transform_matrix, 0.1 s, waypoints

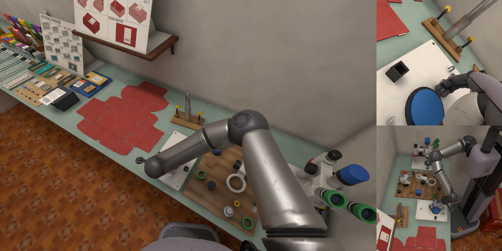R 397 95 36, 2 1 -100, 91 -42 1, 65, tips 13 0 104, 20 77 105, 5 77 105, -8 35 50. Base. Camera 124 6 683, 59 5 -81, 8 -100 0
matrix: 0.416 0.909 0.019 0.397 0.909 -0.416 0.010 0.095 0.017 0.013 -1.000 0.036; gripper: 0.065; thumb: 0.013 0.000 0.104; index: 0.020 0.077 0.105; middle: 0.005 0.077 0.105; ring: -0.008 0.035 0.050
base: 0.000 0.000 0.000

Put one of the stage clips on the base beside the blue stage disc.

matrix: 0.416 0.909 0.020 0.398 0.909 -0.416 0.010 0.094 0.018 0.014 -1.000 0.089; thumb: 0.013 -0.001 0.104; index: 0.020 0.078 0.105; ring: -0.008 0.034 0.055
